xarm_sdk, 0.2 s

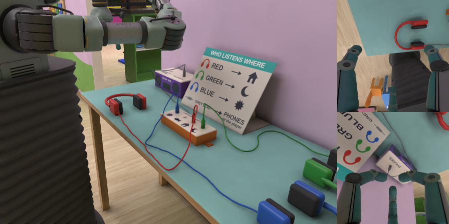R 630 -241 976, 34 -6 -94, 15 99 -1, 28, tips 0 -22 132, 19 11 132, -19 11 133. L 441 -22 997, 0 0 -100, 0 -100 0, 142, tips 0 82 147, 71 -41 147, -71 -41 147. Camera -374 -880 1196, 77 50 -40, 55 -84 0
right.set_servo_cartesian([630.3, -240.9, 975.8, -179.3, 20.0, 171.4])
right.set_gripper_position(170)
right.move_thumb(0.0, -22.4, 132.5)
right.move_index(18.8, 11.3, 132.5)
right.move_middle(-19.3, 11.0, 132.8)
left.set_servo_cartesian([441.3, -21.9, 997.4, -179.9, 0.0, 0.1])
left.set_gripper_position(850)
left.move_thumb(0.0, 82.0, 146.6)
left.move_index(71.1, -41.0, 146.5)
left.move_middle(-71.1, -41.0, 146.5)

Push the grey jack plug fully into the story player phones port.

right.set_servo_cartesian([610.8, -239.9, 979.0, -179.4, 19.4, 171.4])
right.set_gripper_position(171)
right.move_thumb(0.0, -22.6, 132.2)
right.move_index(18.7, 11.4, 132.5)
right.move_middle(-19.6, 10.9, 132.1)
left.set_servo_cartesian([441.7, -21.9, 997.2, -179.9, 0.0, 0.1])
